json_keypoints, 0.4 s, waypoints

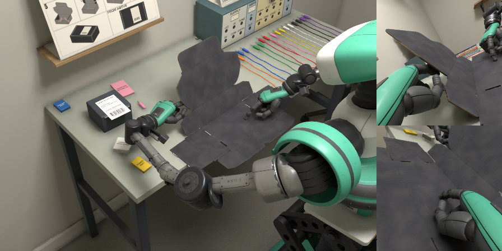R 412 -118 845, -6 28 -96, 76 64 14, 0, tips 33 77 95, 29 114 120, 5 40 64, -10 37 59, -22 37 55. L 591 128 887, -2 -67 -75, -22 73 -65, 0, tips 33 -78 95, 27 -109 121, 5 -40 64, -10 -38 59, -22 -37 55. Base. Camera -210 848 1862, 53 -50 -68, -69 -73 0
{"right": {"points": [418.6, -152.6, 959.7, 404.1, -124.8, 843.5, 419.3, -112.1, 846.3], "thumb": [33.1, 77.5, 94.6], "index": [29.3, 114.2, 119.8], "middle": [5.4, 40.2, 64.0], "ring": [-9.7, 37.2, 58.5], "little": [-22.3, 37.4, 54.8]}, "left": {"points": [593.4, 208.1, 976.3, 589.1, 135.6, 880.2, 593.5, 121.0, 893.1], "thumb": [33.0, -77.5, 94.8], "index": [27.0, -109.3, 121.5], "middle": [5.4, -40.0, 64.1], "ring": [-9.8, -37.5, 59.1], "little": [-22.2, -37.4, 54.7]}, "base": [0.0, 0.0, 0.000]}

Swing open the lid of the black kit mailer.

{"right": {"points": [421.2, -151.5, 949.5, 402.0, -128.9, 832.8, 417.3, -116.1, 834.4], "thumb": [33.2, 78.1, 94.6], "index": [21.3, 92.9, 125.9], "middle": [5.4, 39.9, 63.8], "ring": [-9.8, 37.2, 58.4], "little": [-21.9, 37.2, 55.2]}, "left": {"points": [539.7, 177.6, 993.8, 522.7, 129.1, 884.9, 524.0, 111.6, 894.3], "thumb": [32.9, -78.2, 94.7], "index": [30.8, -111.1, 120.6], "middle": [5.4, -39.9, 63.8], "ring": [-9.8, -37.8, 58.9], "little": [-21.9, -37.3, 55.2]}, "base": [-0.1, -0.2, -0.001]}
